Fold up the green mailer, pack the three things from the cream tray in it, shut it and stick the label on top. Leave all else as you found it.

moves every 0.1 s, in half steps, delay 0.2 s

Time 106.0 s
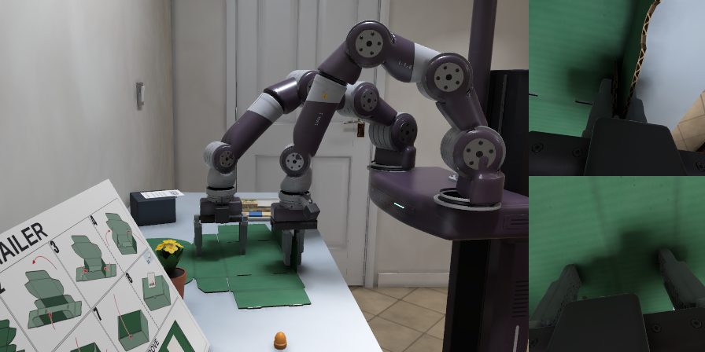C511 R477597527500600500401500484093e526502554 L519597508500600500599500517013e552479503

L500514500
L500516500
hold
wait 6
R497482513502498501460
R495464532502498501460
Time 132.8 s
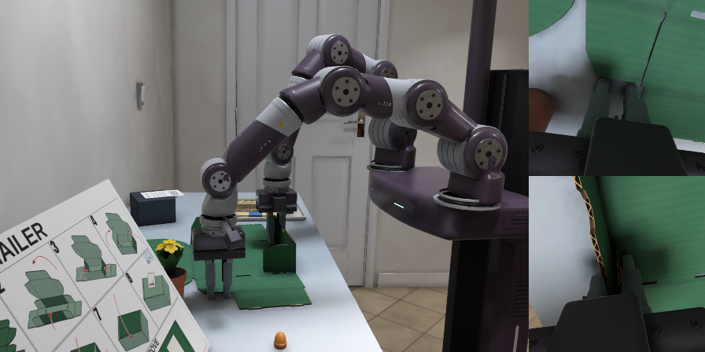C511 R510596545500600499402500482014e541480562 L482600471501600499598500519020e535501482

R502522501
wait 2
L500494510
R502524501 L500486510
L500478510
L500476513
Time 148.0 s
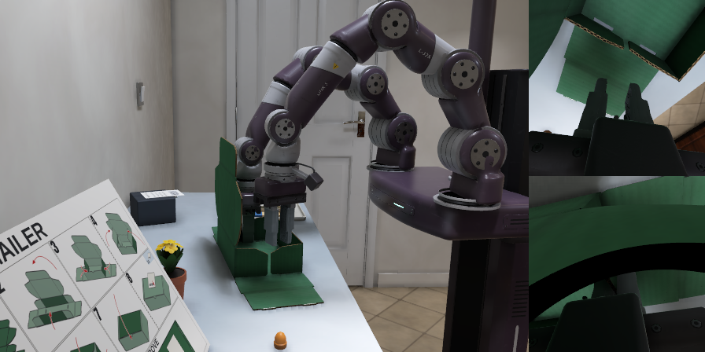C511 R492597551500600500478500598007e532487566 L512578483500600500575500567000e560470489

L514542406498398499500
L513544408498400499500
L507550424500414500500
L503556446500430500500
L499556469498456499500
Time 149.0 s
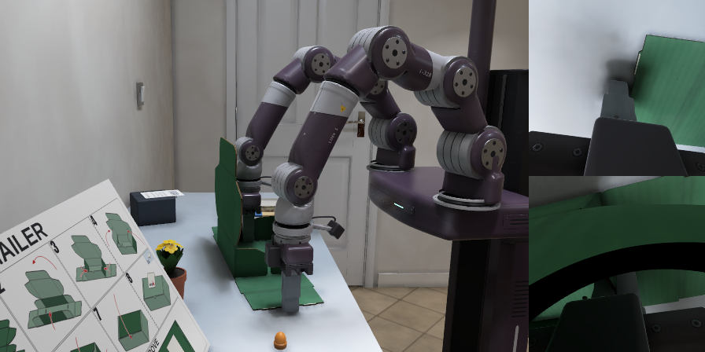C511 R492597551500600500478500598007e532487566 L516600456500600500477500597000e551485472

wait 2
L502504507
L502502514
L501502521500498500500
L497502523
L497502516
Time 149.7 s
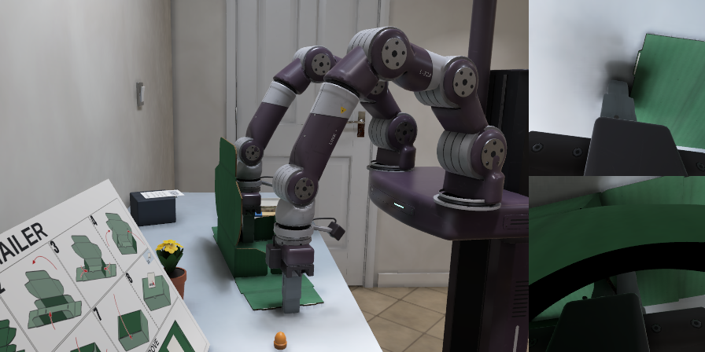C511 R492597551500600500478500598007e532487566 L516600458500600499477500597000e551485473

L497502513
hold
hold
L498492509
L499482507
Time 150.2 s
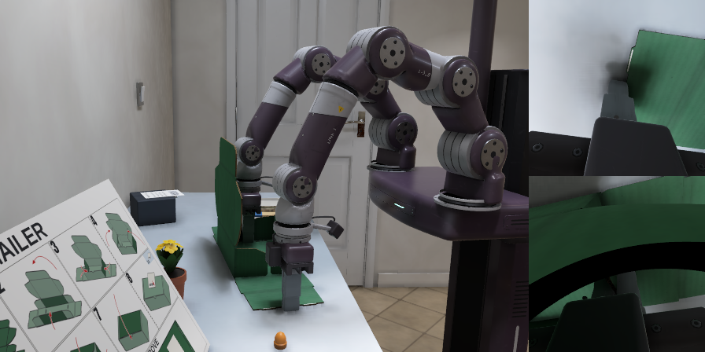C511 R492597551500600500478500598007e532487566 L516600459500600498476502597000e551484474

R503516500 L499474507
L498474509
L497476510
L497476513
L497476516
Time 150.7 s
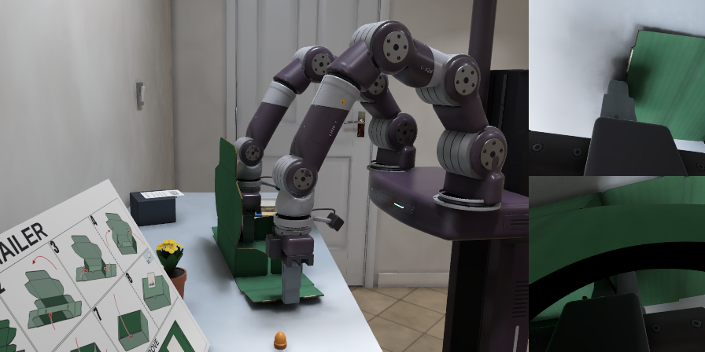C511 R492597551500600500478500598007e532487566 L516595459500600499476501597000e553481475

L495476519
L494476526
L492478535503502500500
L489484545
L486492558
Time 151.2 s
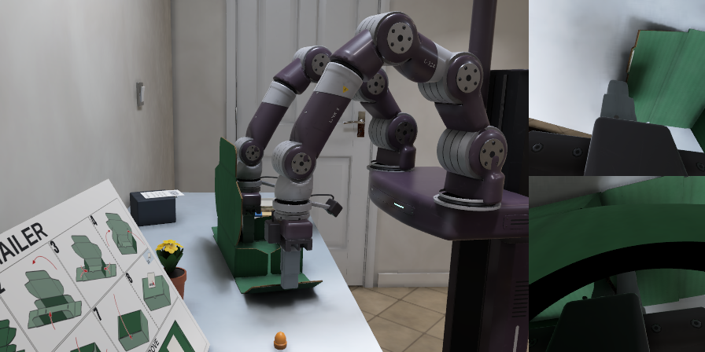C511 R492597551500600500478500598007e532487566 L515589463500600499476501597000e556477478

L485492567
L484480561
L485468557
L486466556
L486470558
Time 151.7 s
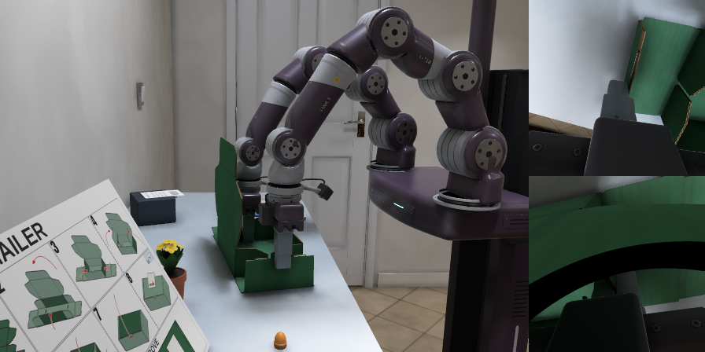C511 R492597551500600500478500598007e532487566 L512584476500600499476501597000e556474486

L486476556
L491486537
L496496515
hold
hold
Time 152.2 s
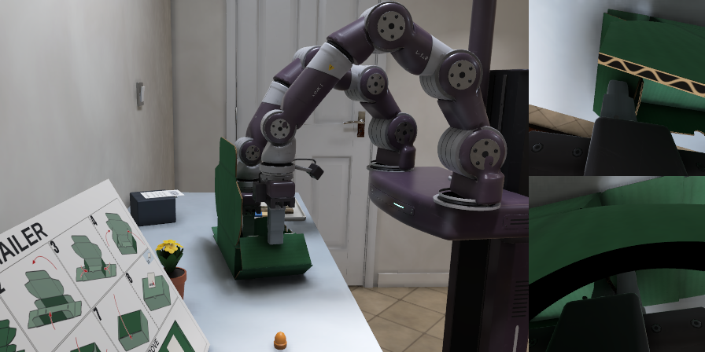C511 R492597551500600500478500598007e532487566 L509578488500600499476501597000e558472492

hold
L499500502500500500540
L499500502500500500540
L499500502500500500540
L500500500502500501540
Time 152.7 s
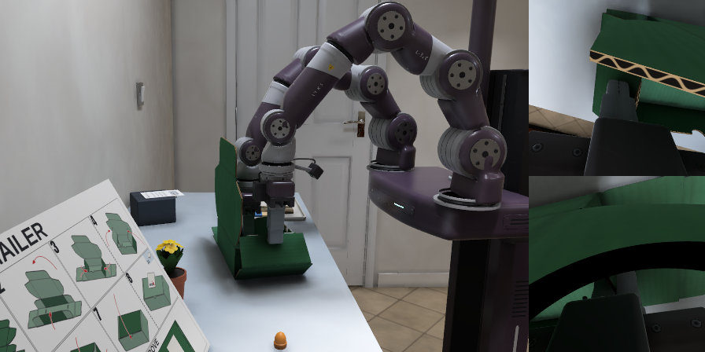C511 R492597551500600500478500598007e532487566 L509578488500600500477500597030e557472492

hold
L502500501500500500500
L498506509
L495514522
L492522532503500500500
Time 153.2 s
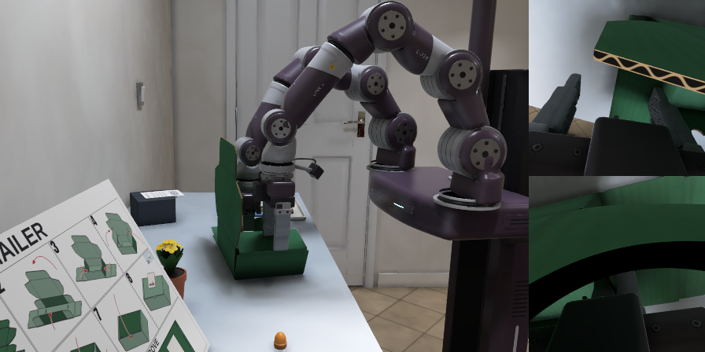C511 R492597551500600500478500598007e532487566 L509578488499600500477500597080e557472492

L492528535
L490532528501500506500
L489534517499500514500
L484532507499500530500
L477530500499500546500
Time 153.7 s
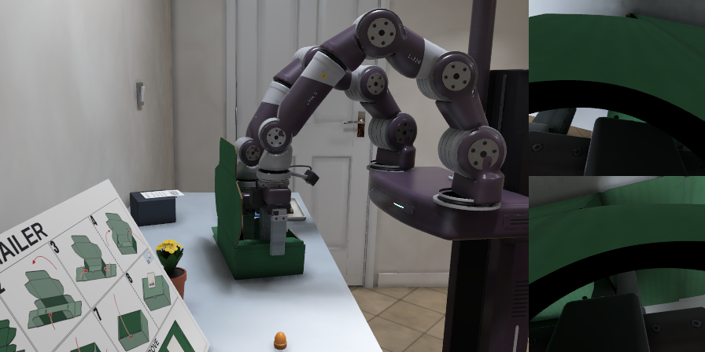C511 R492597551500600500478500598007e532487566 L507585495497600501476498597080e554475495

L477522497501500550500
L481514492499500543500
L485508490498500534500
L486508492499500530500
L489510494493498531500
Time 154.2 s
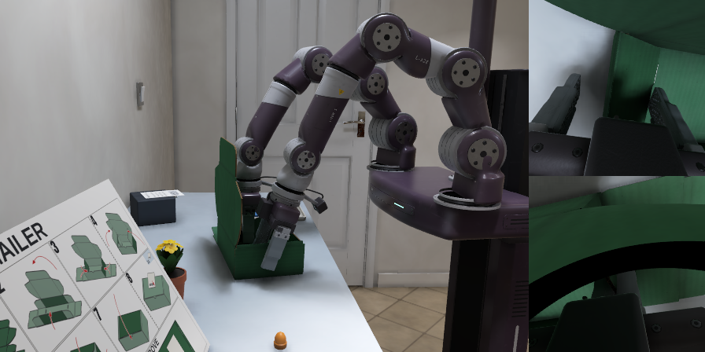C511 R492597551500600500478500598007e532487566 L502590495463593501478490597081e562480495

Re496510499 L487510494478494534500e501516521
L485506496472492529500
L491504495480494515500
hold
L500500497497500500500
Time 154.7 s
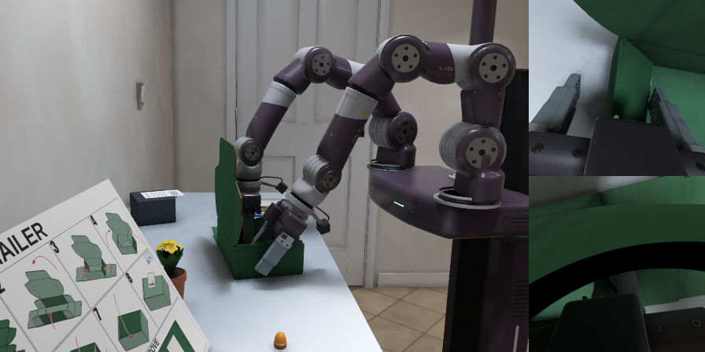C511 R492597551500600499478501598007e532487566 L499592494440579488477498597081e566486499

hold
hold
hold
L498500499500498500460
L498500499500498500460
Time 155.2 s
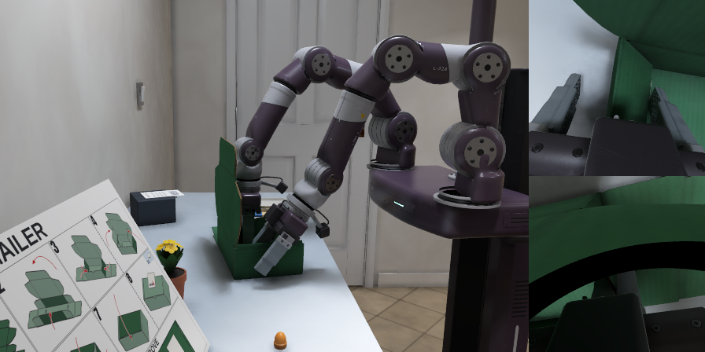C511 R492597551500600499478501598007e532487566 L499592494440579486477499597081e566486499

L498498499500500500460
L500498497500500500460
L500500497500500500460
L500500497
hold
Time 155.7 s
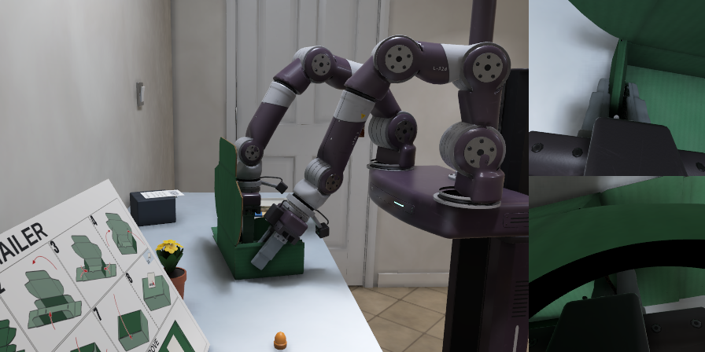C511 R492597550500600499478501598007e532487566 L499592494440579487477498597016e566486499

hold
hold
L499500502498500499506
L498502499498500499500
L500504497497500497500
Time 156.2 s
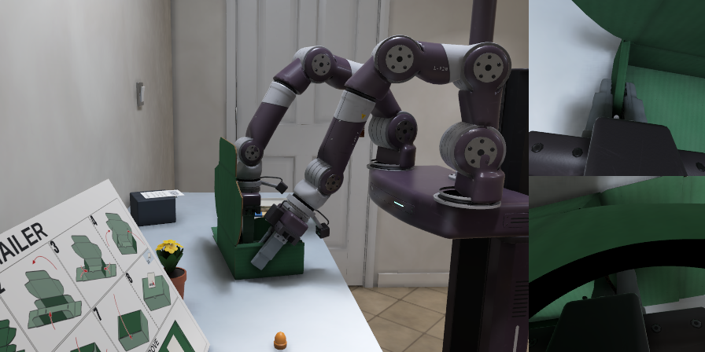C511 R492597550500600499478501598007e532487566 L499592494440579486476499597015e566486499

L500510497
L500516497
L500524497
L500532497
L501534498
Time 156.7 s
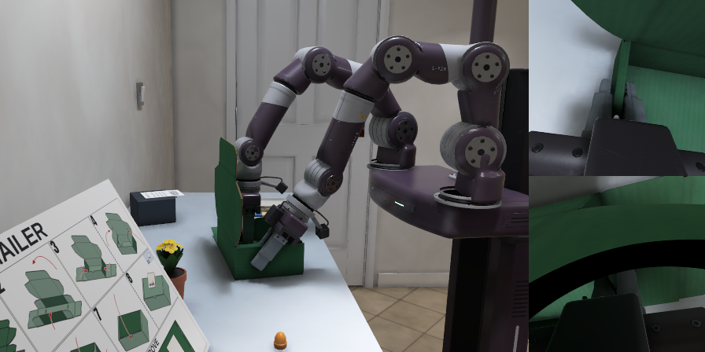C511 R492597550500600499478501598007e532487566 L498593493440578485476500597015e565487499

L501534498
hold
L500526500499504502506
hold
hold
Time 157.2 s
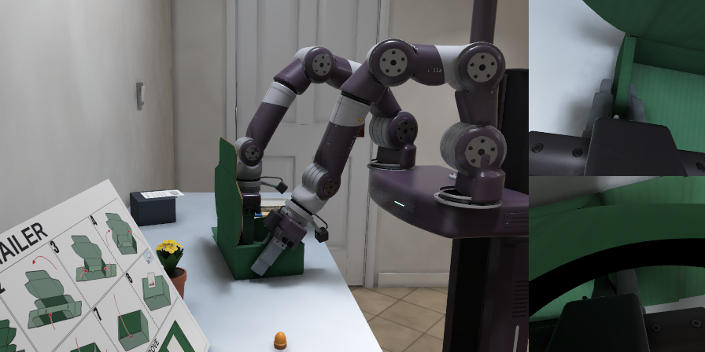C511 R492597550500600499478501598007e532487566 L499596493442580485475500597014e563488499

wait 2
R503508503500500500510 L498510499497500503490
R503494500500500500507 L497502500497500500500
R501460498 L497498500
R498420499502496501500
R497402510
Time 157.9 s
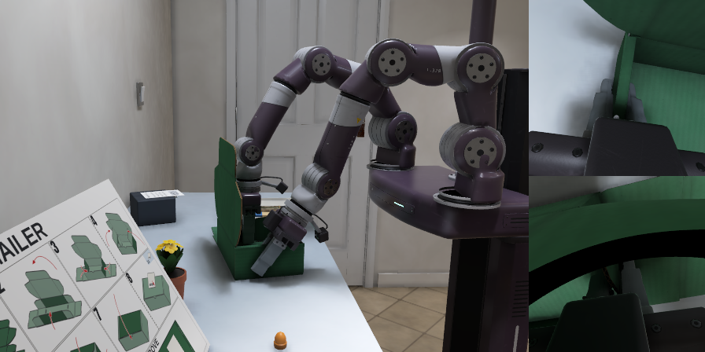C511 R492597550501600499478501598014e533485567 L498596493443581485476501597013e563487500

R496412527501496498500 L506498499500500500500
R486448558 L504498495
R481488585 L503498493
R478514598 L504500488
R478524598 L506500487
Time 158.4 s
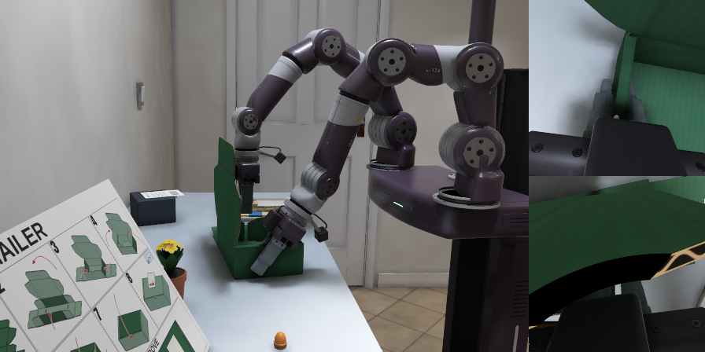C511 R490579558500600500476500597014e538475574 L499596492443581485476501597013e563487499

R480530592 L506500487
R483534581 L503502490
R487544567 L502506494
R489552552 L503506497
R493552531
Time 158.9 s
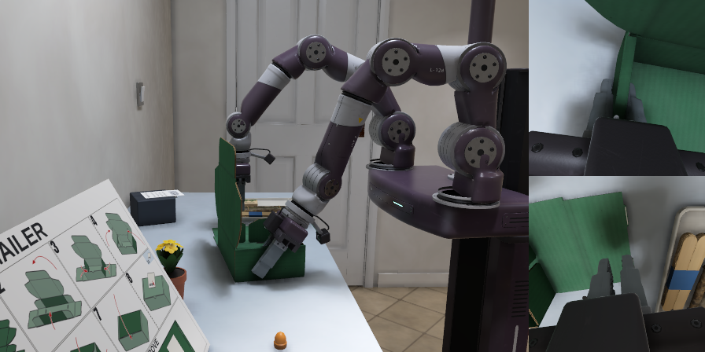C511 R484586581501600499476501597014e532481586 L499596490443581485476501597013e564487497

R498548512 L501506498
R502536501
R503522500
R503510500
hold
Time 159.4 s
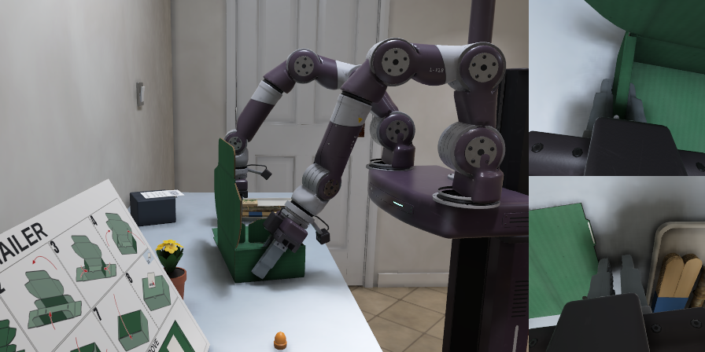C511 R483598587501600500476500597014e527488588 L499596490443581485476501597013e564487497

hold
R494502495502498501500
R489502491502496501500
R490502484
R496502479
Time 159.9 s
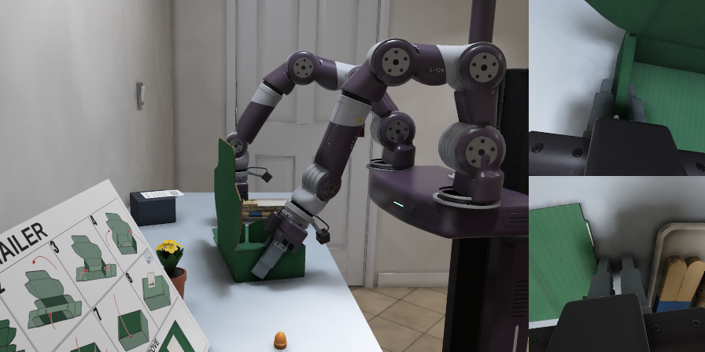C511 R482598586500600500474500597014e526489587 L499596490443581485476501597013e563487497

R503502484
hold
L502506501
hold
hold
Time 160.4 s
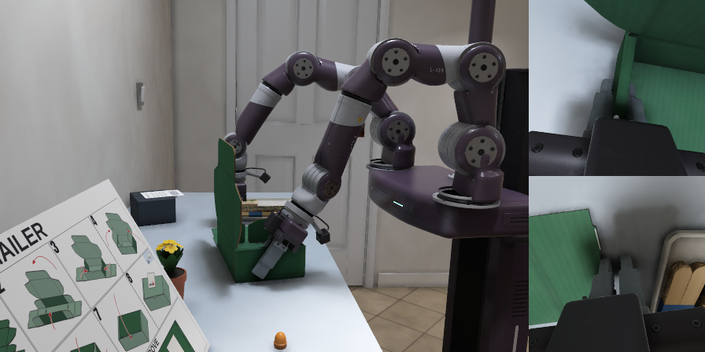C511 R482598585500600501474499597011e526489586 L499596490444581485476501597013e564487497

R503492490
R503484490
R503476490
R504474488
R506476487
R506476487
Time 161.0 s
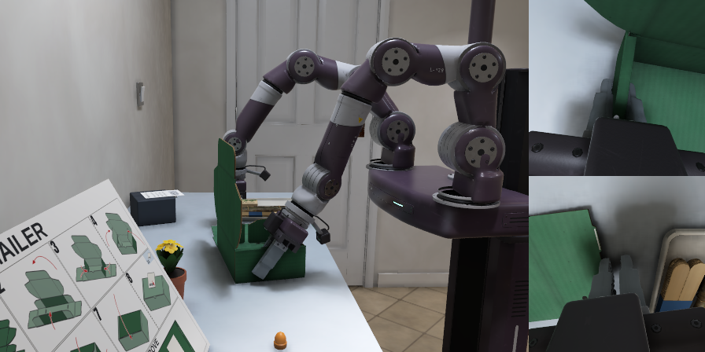C511 R482595584500600501474498597012e528486585 L499596489444581485475501597013e564487497

R505476484
R508476481
R509476473
R511476468
R515482453
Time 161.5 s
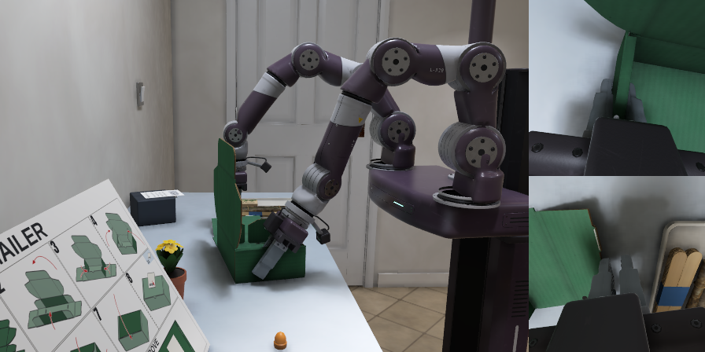C511 R482589582499600501474499597012e531482584 L499596489444581485475501597013e564487497

R519490441
R520490434
R517486437
R514468444
R515466446
